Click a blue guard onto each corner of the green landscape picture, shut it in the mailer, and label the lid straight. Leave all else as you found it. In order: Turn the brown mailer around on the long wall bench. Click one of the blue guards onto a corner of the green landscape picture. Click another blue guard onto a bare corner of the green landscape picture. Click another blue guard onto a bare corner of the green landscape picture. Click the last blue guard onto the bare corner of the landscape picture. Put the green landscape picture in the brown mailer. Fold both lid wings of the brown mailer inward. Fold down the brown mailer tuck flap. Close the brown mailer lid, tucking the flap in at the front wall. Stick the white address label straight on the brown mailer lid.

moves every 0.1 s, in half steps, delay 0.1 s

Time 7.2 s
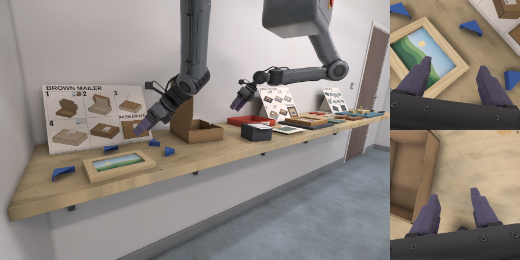C513 R559537526442580518560526576050e679482504 L454544420430570515521499598074e501443350

R373512504527432524500e418534593
R378520533524432517500e398530609
R390526551519436511500e383518610
R401530558517442505500e377504603
R415530560514450499500e376494588
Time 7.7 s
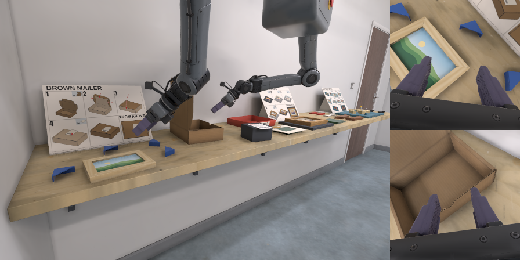C513 R526541527423564492498511599050e656490528 L454544420430569515521500598074e501443350

R425528560512456493500e376482575
R429528559511460491500e370466575
R441522552509468493500e388458568
R471512531505482496500e441472539
Re484490512
